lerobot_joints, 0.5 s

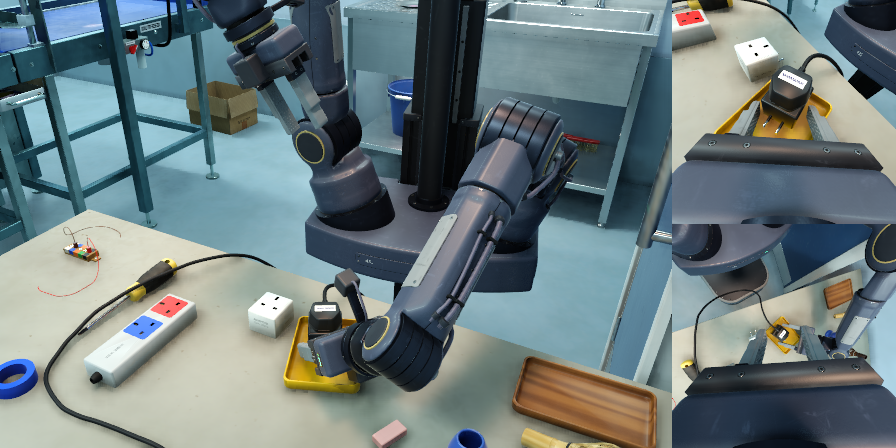R joints 108 -18 105 83 24 98 23, 384 -129 316, -10 45 -89, 40 83 38, 50. L joints -17 69 -10 58 35 90 51, 485 -62 21, -58 -58 -58, -71 71 0, 67. Torso joints 418. Camera 1098 143 591, -83 -26 -50, -30 95 0
{"right_j1.pos": 107.7, "right_j2.pos": -17.9, "right_j3.pos": 105.1, "right_j4.pos": 82.7, "right_j5.pos": 24.1, "right_j6.pos": 98.1, "right_j7.pos": 22.6, "right_grip.pos": 46, "left_j1.pos": -16.7, "left_j2.pos": 69.0, "left_j3.pos": -9.5, "left_j4.pos": 57.9, "left_j5.pos": 35.2, "left_j6.pos": 89.7, "left_j7.pos": 50.7, "left_grip.pos": 61, "t1.pos": 417.7}

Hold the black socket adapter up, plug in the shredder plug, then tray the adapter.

{"right_j1.pos": 107.7, "right_j2.pos": -17.9, "right_j3.pos": 105.1, "right_j4.pos": 82.7, "right_j5.pos": 24.1, "right_j6.pos": 98.1, "right_j7.pos": 22.6, "right_grip.pos": 46, "left_j1.pos": -15.3, "left_j2.pos": 69.2, "left_j3.pos": -9.8, "left_j4.pos": 53.8, "left_j5.pos": 34.6, "left_j6.pos": 93.5, "left_j7.pos": 51.7, "left_grip.pos": 61, "t1.pos": 417.8}
